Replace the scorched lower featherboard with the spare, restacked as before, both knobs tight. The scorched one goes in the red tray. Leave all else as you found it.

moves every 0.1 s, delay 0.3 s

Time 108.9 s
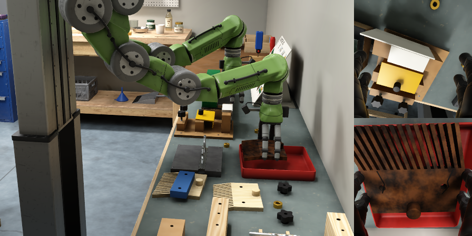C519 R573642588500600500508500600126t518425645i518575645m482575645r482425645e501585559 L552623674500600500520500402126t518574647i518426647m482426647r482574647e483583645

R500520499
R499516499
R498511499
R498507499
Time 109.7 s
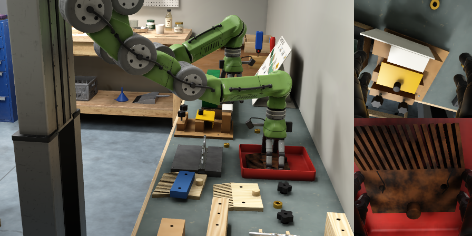C519 R577655588500600500508500600126t518425645i518575645m482575645r482425645e505582560 L552623674500600500520500402126t518574647i518426647m482426647r482574647e483583645

Rt500508503i500488504m500488504r500512504
Rt500499500i500501500m500501500r500499500
R498499499t500499500i500501500m500501500r500499500
Rt500499500i500502500m500502500r500499500
Rt500499500i500502499m500502499r500499500
Rt500495498i500504498m500504498r500496498
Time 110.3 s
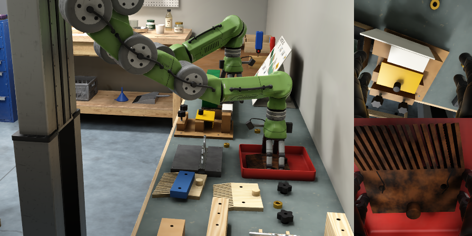C519 R577655588500600500508500600126t518423645i518577645m482577645r482423645e505581560 L552623674500600500520500402126t518574647i518426647m482426647r482574647e483583645

Rt500496497i500504497m500504497
Rt500498498i500502498m500502498r500498498
Rt500501500
R499498499i500499500m500499500r500501500
R499490499
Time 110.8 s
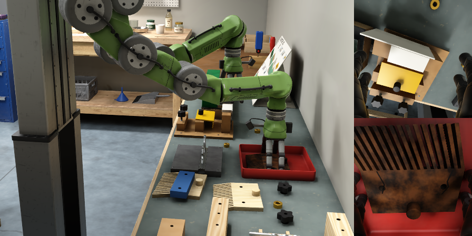C519 R577655588500600500508500600126t518418642i518581643m482581643r482419643e505581560 L552623674500600500520500402126t518574647i518426647m482426647r482574647e483583645

R498481499
R498474499
R498470499
R499468499
R498468498
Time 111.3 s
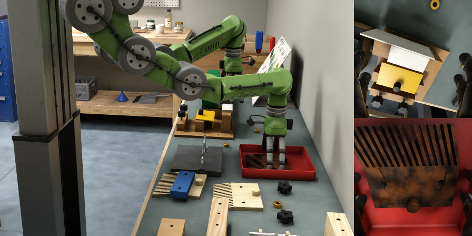C519 R577651588500600500508500600126t518419643i518580642m482580643r482420643e505582560 L552623674500600500520500402126t518574647i518426647m482426647r482574647e483583645

R494472492
R490478484
R483485472
R477491461
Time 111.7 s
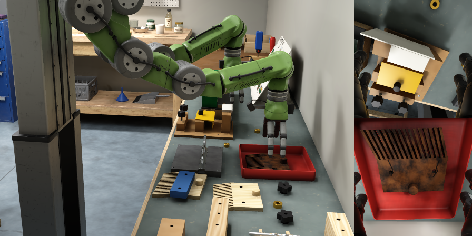C519 R577638588501600501508499600126t518419643i518580643m482580643r482420643e504581559 L552623674500600500520500402126t518574647i518426647m482426647r482574647e483583645

R473496456
R472498454499499501500
R473500454
R473501455
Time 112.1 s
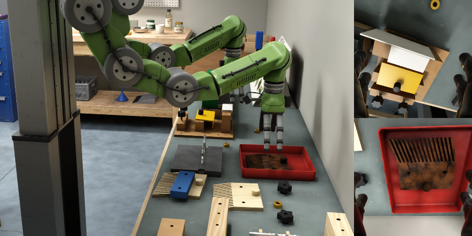C519 R571631578501600501508499600126t518419643i518580643m482580643r482420643e498586553 L552623674500600500520500402126t518574647i518426647m482426647r482574647e483583645

R474501455
R474502455
R474504457
R476507461
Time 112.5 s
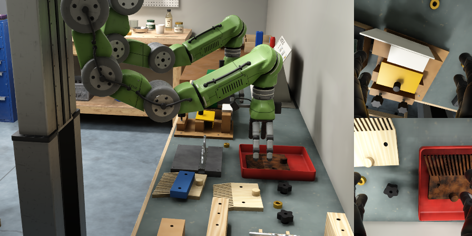C519 R559631559501600501507499600126t518419643i518580643m482580643r482420643e487592544 L552623674500600500520500402126t518574647i518426647m482426647r482574647e483583645

R482513470
R488519480
R494523490500499501500
R498524496
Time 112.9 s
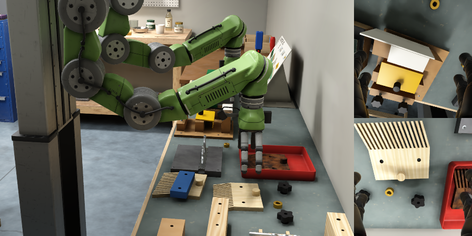C519 R549632541501600501507499600126t518419643i518580643m482580643r482420643e476595537 L552623674500600500520500402126t518574647i518426647m482426647r482574647e483583645

R499520499
R498514500
R498507500
hold
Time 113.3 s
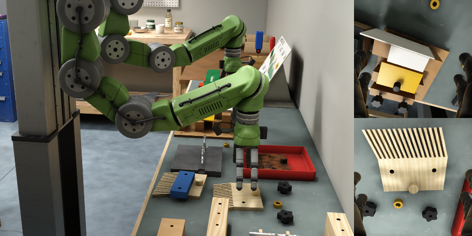C519 R546641535500600501506499600126t518419643i518580643m482580643r482420643e472600535 L552623674500600500520500402126t518574647i518426647m482426647r482574647e483583645

hold
hold
R499507500t500498499i500503499m500503499r500497499
R499515500
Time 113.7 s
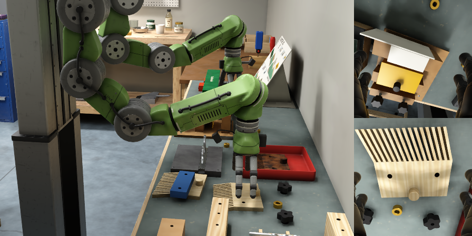C519 R546645536500600500506500600126t518419643i518580643m482580643r482420643e471602535 L552623674500600500520500402126t518574647i518426647m482426647r482574647e483583645

R499519500i500502499m500502499r500498499
R499519500t500499499
R499516500
R499511500
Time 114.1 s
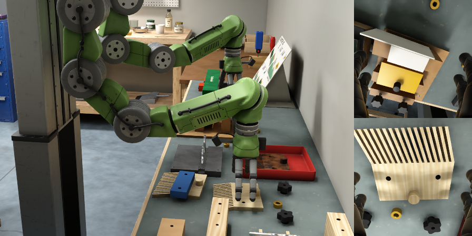C519 R546649536500600501506500600126t518418642i518582642m482582642r482418642e471603535 L552623674500600500520500402126t518574647i518426647m482426647r482574647e483583645

R499505499
hold
hold
hold
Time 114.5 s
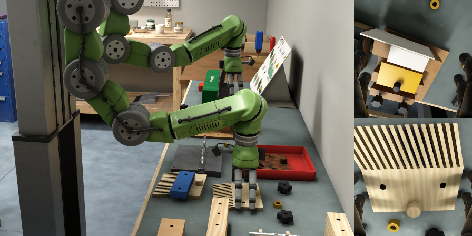C519 R546656536500600501506500600126t518417641i518583641m482583642r482417642e470605535 L552623674500600500520500402126t518574647i518426647m482426647r482574647e483583645

R499500500t500506503i500495503m500494503r500506503
Rt500511505i500489505m500489505r500512505
Rt500511505i500488505m500489505r500512505
Rt500506502i500490503m500491503r500509503
Rt500501500i500493502m500494502r500506502
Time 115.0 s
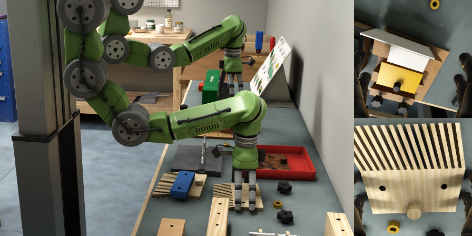C519 R546656536500600501506499600126t518418642i518582642m482582642r482418642e470605535 L552623674500600500520500402126t518574647i518426647m482426647r482574647e483583645

Rt500513504i500475507m500475507r500525507
Rt500527506i500456507m500456507r500544507
R499499499t500531506i500451506m500452506r500549506
Rr500549506
R499499499499500500500t500530506
R499494499
R499485500m500452506
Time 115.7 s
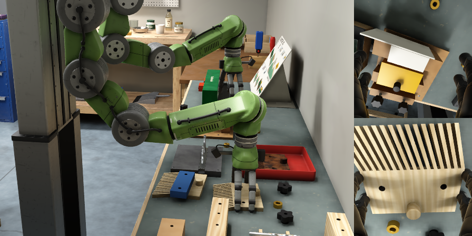C519 R546656536500600501506499600126t518425645i518575645m482575645r482425645e470605535 L552623674500600500520500402126t518574647i518426647m482426647r482574647e483583645

R499477500
R499471500
R499468499
R499466500
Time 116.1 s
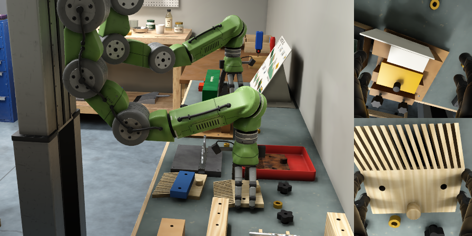C519 R546652536500600500506500600126t518425645i518575645m482575645r482425645e470605535 L552623674500600500520500402126t518574647i518426647m482426647r482574647e483583645

R497469504500500500500
R495472512
R490477524500501501500
R484484537
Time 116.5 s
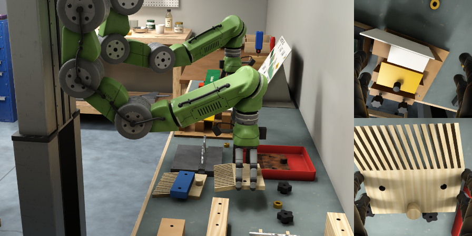C519 R546639536501600500506500600126t518425645i518575645m482575645r482425645e472600535 L552623674500600500520500402126t518574647i518426647m482426647r482574647e483583645

R481491545500501500500
R480496547500501500500
R480498548501502501500
R480499548
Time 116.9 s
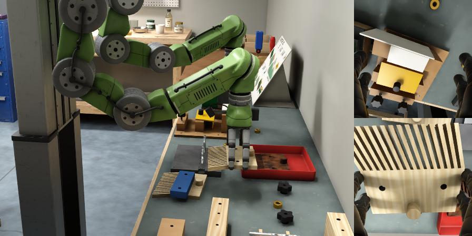C519 R541630548500600499507501600126t518425645i518575645m482575645r482425645e470596538 L552623673500600500520500402126t518574647i518426647m482426647r482574647e483583645

R481499546501501500500
R482499542501501500500
R483500539
R485501535501501500500
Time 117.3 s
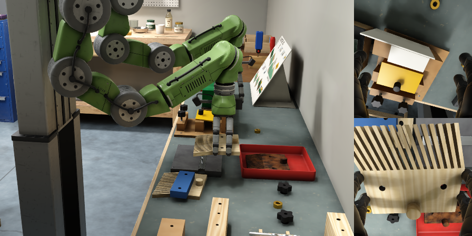C519 R533630569500600499510501600126t518425645i518575645m482575645r482425645e466595543 L552623674500600500520500402126t518574647i518426647m482426647r482574647e483583645

R487501530
R488502526
R490504521
R493507515501501501500
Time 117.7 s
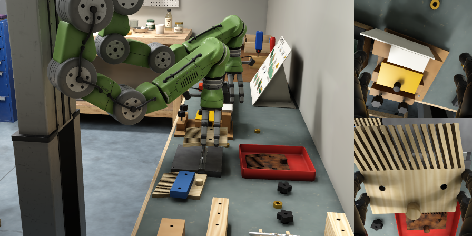C519 R526630585501600499511501599126t518425645i518575645m482575645r482425645e464596548 L552623674500600500520500402126t518574647i518426647m482426647r482574647e483583645

R495507509
R497507503
R499505500
hold
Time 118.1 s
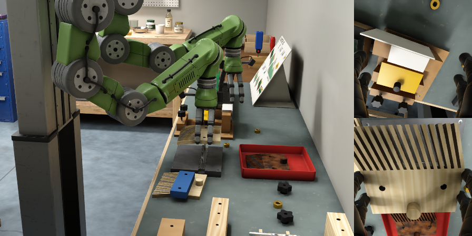C519 R523633594500600500512500599126t518425645i518575645m482575645r482425645e465597551 L552623674500600500520500402126t518574647i518426647m482426647r482574647e483583645

hold
R499499499
hold
R499500499
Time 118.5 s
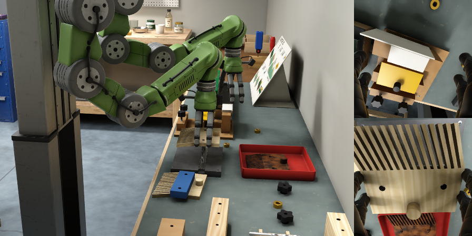C519 R523635595500600500512500599126t518425645i518575645m482575645r482425645e465599551 L552623674500600500520500402126t518574647i518426647m482426647r482574647e483583645

R498501498
R498502498
R499502498
R499503499e500499499
R499504500e499499499
R499505499e499500499
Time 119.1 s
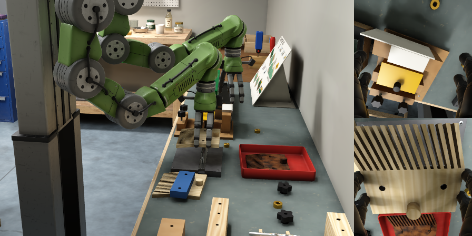C519 R522635594500600500512500599126t518425645i518575645m482575645r482425645e464600551 L552623674500600500520500402126t518574647i518426647m482426647r482574647e483583645

R499504499e499501499
R499504499500500499500e499501499
R498505499i500453506m500453506e500502499
R498505499e500503499
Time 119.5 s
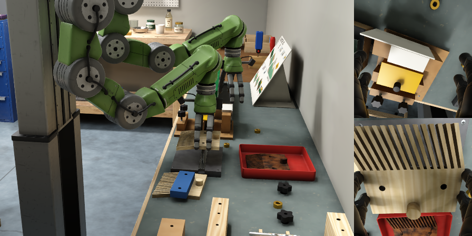C519 R522637594500600500512500599126t518425645i518575645m482575645r482425645e464600551 L552623674500600500520500402126t518574647i518426647m482426647r482574647e483582645

R499504499e500501500
R499504499
R499505499
R499505500
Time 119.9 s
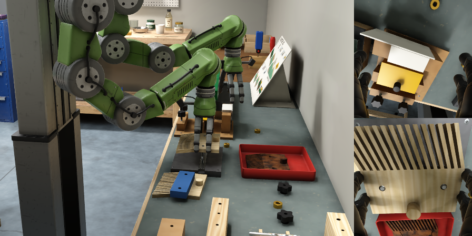C519 R522640594500600500512500599126t518425645i518575645m482575645r482425645e463601550 L552623674500600500520500402126t518574647i518426647m482426647r482574647e483583645

R499504500
R499504499
R499504499
R499504499
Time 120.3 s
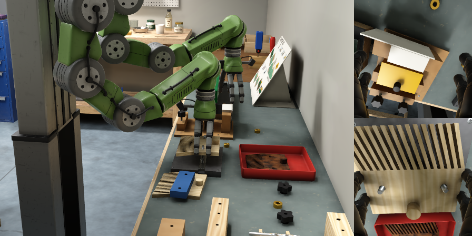C519 R522642594500600500512500599126t518425645i518575645m482575645r482425645e463602550 L552623674500600500520500402126t518574647i518426647m482426647r482574647e483583645

R499504499
R498505499
R498505499
R499505499
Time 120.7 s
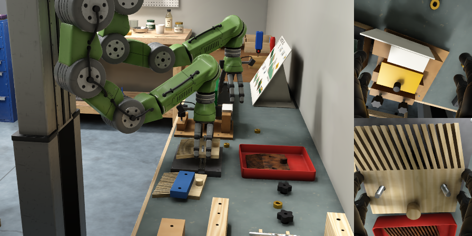C519 R522644594501600500512500599126t518425645i518575645m482575645r482425645e463603550 L552623674500600500520500402126t518574647i518426647m482426647r482574647e483583645

R499504499
R499504499
R499504499
R499504499
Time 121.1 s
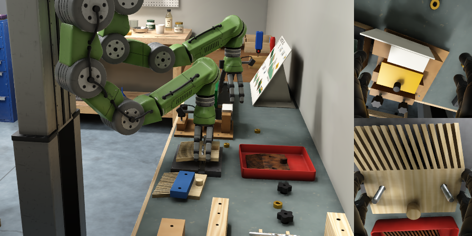C519 R522647594501600500512500599126t518425645i518575645m482575645r482425645e462604550 L552623674500600500520500402126t518574647i518426647m482426647r482574647e483583645

R499504499
R499504500
R499505500
R499504499
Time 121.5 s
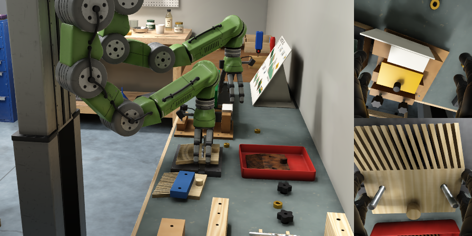C519 R522649594500600500512500599126t518425645i518575645m482575645r482425645e462604549 L552623674500600500520500402126t518574647i518426647m482426647r482574647e483583645

hold
hold
Rt500515504i500477506m500477506r500524506
Rt500499500i500500501m500500501r500500501
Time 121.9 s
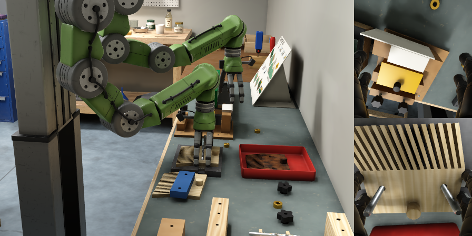C519 R522651594500600500512500599126t518425645i518575645m482575645r482425645e462605549 L552623674500600500520500402126t518574647i518426647m482426647r482574647e483583645

Ri500501500m500501500r500499500
Rt500499500i500501500m500501500r500499500
Rt500499500i500501500m500501500r500499500
Rt500498500i500501500m500501500r500498500
Rt500494497i500506497m500506497r500494497
Rt500494496m500506496r500494496
Rt500496497i500504497m500504497r500496497
Rt500499499r500499499
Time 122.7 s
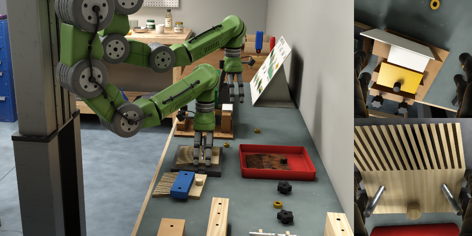C519 R522651594500600500512500599126t518421644i518579644m482579644r482421644e461605549 L552623674500600500520500402126t518574647i518426647m482426647r482574647e483583645

Rt500501500
hold
R499494499
R499485499m500499500
R499475499
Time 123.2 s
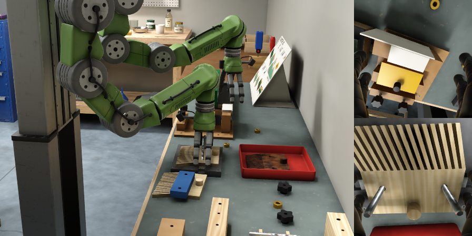C519 R522651594501600500512500599126t518416641i518583641m482583641r482416641e461605549 L552623674500600500520500402126t518574647i518426647m482426647r482574647e483583645

R499468500
R498468497
R496471492
R492477479500501501500
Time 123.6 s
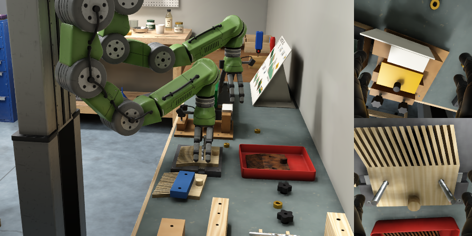C519 R522645594501600500512500599126t518417641i518583641m482583641r482417641e462603550 L552623674500600500520500402126t518574647i518426647m482426647r482574647e483583645

R486485464499502501500
R482492453499502500500
R480496449500502500500
R480499447499502501500
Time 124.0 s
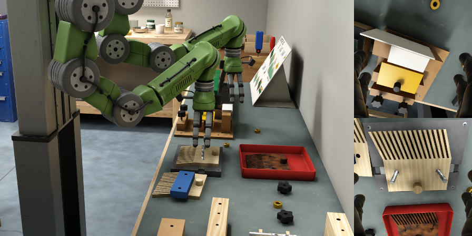C519 R521633590501600500513499599126t518417641i518583641m482582641r482417641e461598548 L552623674500600500520500402126t518574647i518426647m482426647r482574647e483582645

R480501447499503501500
R480503449
R481506453499502500500
R484511461
